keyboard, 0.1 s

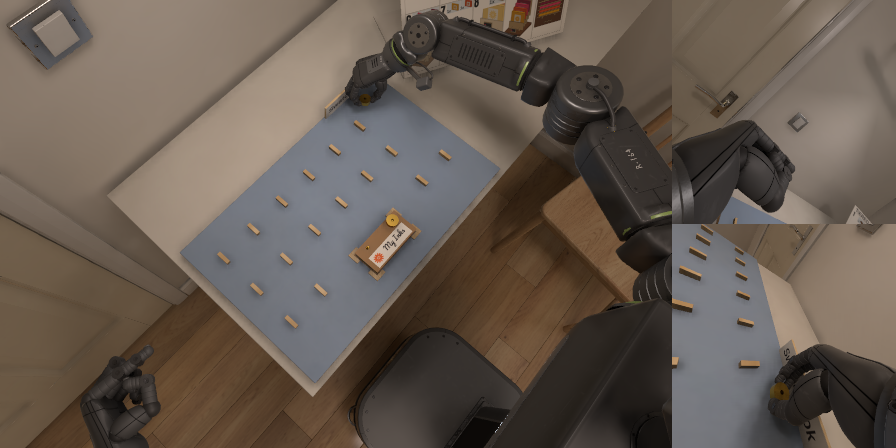R 89 823 575, 0 100 0, -100 0 -10, 17, tips 13 25 104, 20 55 105, 5 56 105, -8 34 51, -18 33 46. L -195 528 28, 47 -1 88, 88 -1 -47, 0, tips 18 -37 67, 15 -40 105, 5 -37 63, -8 -34 56, -19 -32 50. Camera 868, 3 94 33, 100 -3 0

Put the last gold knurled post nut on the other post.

R> r8 s14 q4 x15 little 0 1 -2
